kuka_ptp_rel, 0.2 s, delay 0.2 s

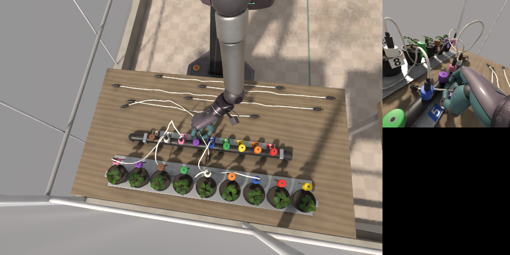R joints -2 73 8 91 63 -53 11, 629 -42 26, 47 -4 -88, 30 -93 20, 0, tips 18 35 106, 20 49 107, 6 45 63, -10 41 57, -22 41 51. Torso joints 799. Base. Camera 865 16 909, -30 -11 -95, -15 99 -7

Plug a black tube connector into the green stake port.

PTP_REL {A1 0.26, A2 -0.77, A3 -0.07, A4 1.78, A5 -2.20, A6 -0.67, A7 3.28}
